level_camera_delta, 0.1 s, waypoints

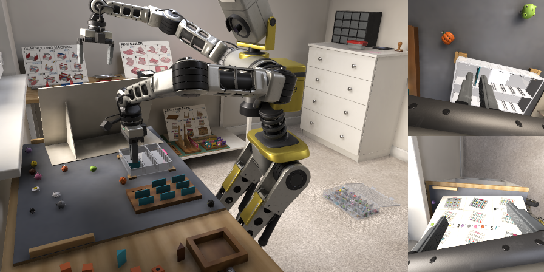R -432 234 1381, -14 99 -3, 75 13 65, 110. L -228 490 1026, 0 100 0, -42 0 91, 13. Base. Camera 551, 0 37 93, 100 -1 0

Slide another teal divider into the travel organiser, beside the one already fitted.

R500500500500499500500 L512490458499501500507 B499500500
